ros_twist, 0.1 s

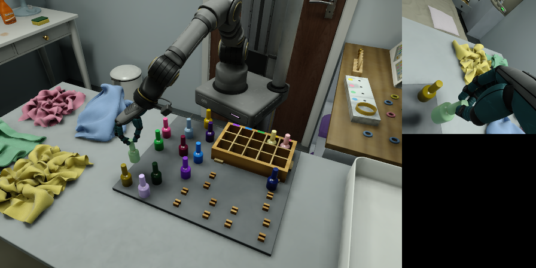R 613 55 921, 0 0 -100, 83 -56 0, 7, tips 13 31 104, 21 50 105, 5 51 105. Base. Camera 948 589 1439, -59 -50 -64, -65 76 1

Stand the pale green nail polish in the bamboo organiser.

twist: {linear: {x: -0.175, y: 0.122, z: 0.050}, angular: {x: 0.00, y: 0.00, z: 0.00}}
gripper: {position: 0.000}
thumb: {thumb_x: 0.000, thumb_y: 0.000, thumb_z: 0.000}
index: {index_x: 0.000, index_y: 0.000, index_z: 0.000}
middle: {middle_x: 0.000, middle_y: 0.000, middle_z: 0.000}
cmd_vel: {linear: {x: 0.000, y: 0.000}, angular: {z: 0.00}}
